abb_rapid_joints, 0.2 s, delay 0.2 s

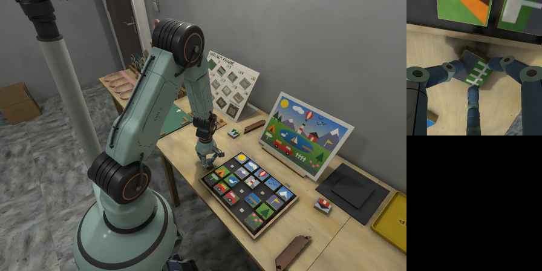R joints -21 32 129 -11 12 -134, 331 133 30, 1 0 -100, -96 27 0, 43, tips 0 -26 146, 28 14 147, -28 15 146. Torso joints 295. Base. Camera 0 -418 805, 36 63 -69, 85 -53 -4
MoveAbsJ [-20.6,32.5,129.3,-10.6,12.0,-133.7], vmax, fine, tool0;
g_MoveTo 43.0;
Set_thumb [0.0,-25.5,145.6];
Set_index [27.7,14.4,146.6];
Set_middle [-28.4,14.5,146.4];
Set_torso [294.9];
Set_base [0.0,0.0,0.0];

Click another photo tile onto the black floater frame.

MoveAbsJ [-20.6,32.1,129.3,-10.3,12.3,-134.0], vmax, fine, tool0;
g_MoveTo 28.0;
Set_thumb [0.0,-20.7,143.5];
Set_index [14.7,8.4,142.6];
Set_middle [-15.4,8.5,142.4];
Set_base [0.0,-0.1,0.0];
